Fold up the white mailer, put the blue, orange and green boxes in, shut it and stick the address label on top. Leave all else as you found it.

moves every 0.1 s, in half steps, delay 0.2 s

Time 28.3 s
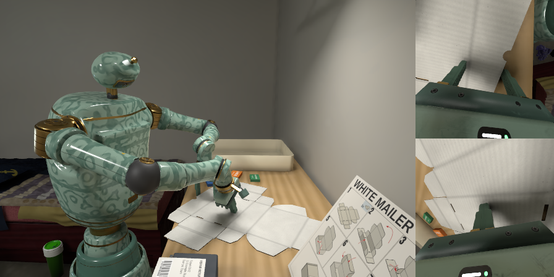C513 R523622485526590535449543425000e458558416 L498622516504600497418504557081e501562589

L514474493494498490500
L518462492489500485500
L520456492486500480489
L522454495483498474500e490492526
L526456493481498473486e488496526
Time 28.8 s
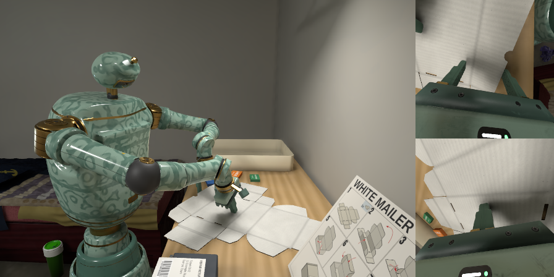C513 R523621484526590535449543426000e458558415 L499615515511599492419514557071e501559591

L528468492489500483500
L538478488497500497487
L549484480494500507500
L557492476489502514500
L557502472482504515500
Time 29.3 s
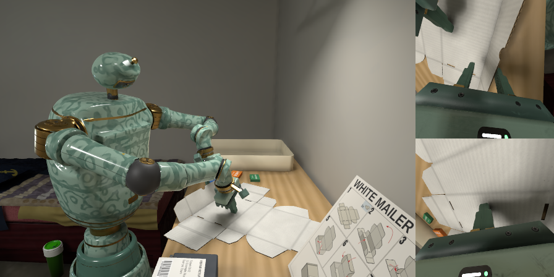C513 R523622484526590535449543426000e459559415 L509607511518597482420525554045e501558594

L555512471480502514500
L552524477481502510500
L546530486484502509500
L532524495489502506500
R494516507 L516512501494500501500
